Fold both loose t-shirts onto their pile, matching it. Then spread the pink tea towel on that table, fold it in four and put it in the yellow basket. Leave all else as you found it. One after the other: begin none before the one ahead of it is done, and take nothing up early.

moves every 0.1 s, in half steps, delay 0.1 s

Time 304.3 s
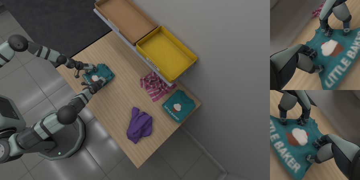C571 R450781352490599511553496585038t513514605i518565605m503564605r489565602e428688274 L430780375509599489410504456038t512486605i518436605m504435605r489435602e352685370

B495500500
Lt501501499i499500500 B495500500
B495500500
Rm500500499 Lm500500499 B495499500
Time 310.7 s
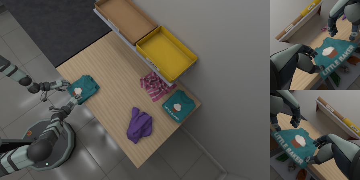C571 R409770314514586549557453567051t513507605i518571605m503571605r489572602e409685236 L388771337550586509428547450043t513488605i517433605m504433605r489433602e322680349

R474512474523506484500t500494500i500505500m500506500r500505500e502582519 L470512475513494477500t500507500i500494500m500494500r500493500
R474514477520504484500t500499500i500501500m500501500r500501500e494596525 L474512477513494477500t500501500i500499500m500499500r500499500
R474518480519504485500t500497500i500503500m500503500r500502500e492616503 L475516479513494477500t500502500i500498500m500498500r500498500
R470520485522502485500t500495500i500505500m500504500r500504500e494654444 L477518480513496477500t500505500i500496500m500496500r500496500
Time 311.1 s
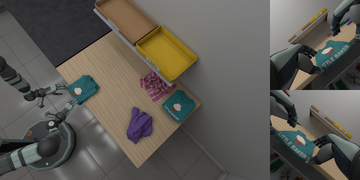C571 R403774310524576560554438557060t513503605i518576605m503576605r489576602e408704239 L383774333563575519439563453051t513492605i517429605m504429605r489429602e336685334

R478522485526504482500t500498500i500503500m500502500r500503500e482674397 L479522483514496476500t500503500i500497500m500497500r500497500e538566442
R490524485530506476500t500496500i500504500m500504500r500504500e456664400 L484526487519494472500t500505500i500496500m500495500r500496500
R496530488530506474500e437636427 L490532490520494471500t500506500i500494500m500494500r500494500
R495536494526504474500e431608455 L491538495519496472500t500507500i500494500m500494500r500494500e499590486
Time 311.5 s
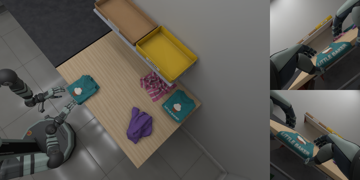C571 R402779307538558572544420541069t513498605i518581605m503580605r489580602e400738220 L381779330576558530454580461064t512499605i517422606m503422605r489422602e342701324

R496536498521504478500e434582475 L493538498517498476500i500496500m500496500e490580497
R496532501518502484500e444562491 L494532499513498482500t500502500r500498500e489566499
R496522498511502488500e460538498 L497520500511498488500
R496510498e480518501 L497510500506498495500
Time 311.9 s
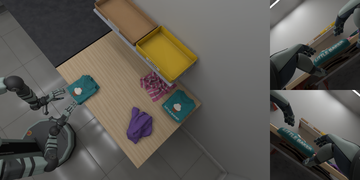C571 R402785307545546577535412532070t513498605i518581605m503580605r489580602e389751216 L381785330581545536465588469070t512502605i517420606m503420605r489419602e340715322

R497502500502500499500
hold
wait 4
L496498501
hold
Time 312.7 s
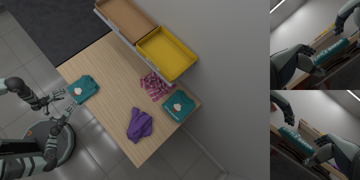C571 R402785307544545577535412532070t513498605i518581605m503580605r489580602e388752216 L381785330581545537465588469070t512502605i517420606m503420605r489419602e340715322

hold
R502498506 L504498505
R507498512e496502501 L510498510
R512498516e493506498 L515500516
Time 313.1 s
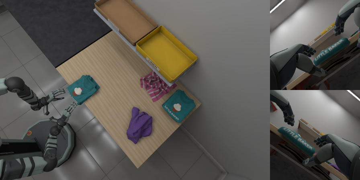C571 R402785308544545577535412532070t513498605i518581605m503580605r489580602e388752217 L381785331581545537465588469070t512502605i517420606m503420605r489419602e340715323

R516500518e493506498 L519500521
R521498524e492506503 L523498525
R524498527e492506506 L526498526
R524498527e492506509 L527498527
